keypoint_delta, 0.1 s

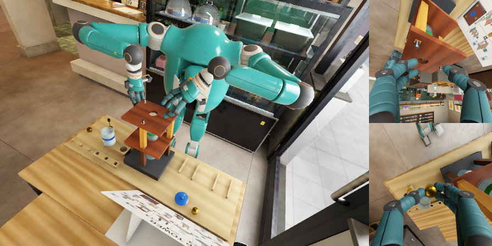R -154 511 662, 0 100 0, 69 0 -72, 16, tips 0 -18 145, 12 15 146, -12 15 146. L -5 397 507, -64 77 -5, 7 0 -100, 51, tips 0 34 145, 12 -33 147, -12 -33 147. Base. Camera 751, 10 67 74, 99 -15 0

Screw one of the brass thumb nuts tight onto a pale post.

R501467499507500486492500512t500511496i500492497m500492497 L500500500500500505500500496t500500500i500500500m500500500 B500500500
